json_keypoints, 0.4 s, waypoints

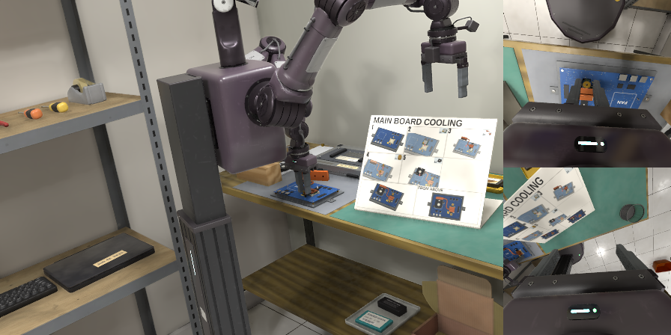R 471 -350 390, 0 0 -100, 0 -100 0, 110. L 280 121 43, 0 0 -100, -28 96 0, 22. Base. Camera -500 -1446 717, 34 89 -31, 90 -40 -15
{"right": {"points": [471.5, -350.4, 509.6, 471.2, -285.2, 389.7, 471.2, -415.2, 389.5]}, "left": {"points": [279.2, 121.4, 163.2, 273.7, 141.5, 43.1, 285.4, 101.1, 43.2]}, "base": [0.0, 0.0, 0.000]}

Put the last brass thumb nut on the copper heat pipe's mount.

{"right": {"points": [471.4, -350.3, 509.6, 471.2, -285.2, 389.6, 471.2, -415.2, 389.5]}, "left": {"points": [285.6, 122.9, 186.9, 279.6, 143.1, 66.9, 291.8, 102.8, 67.0]}}
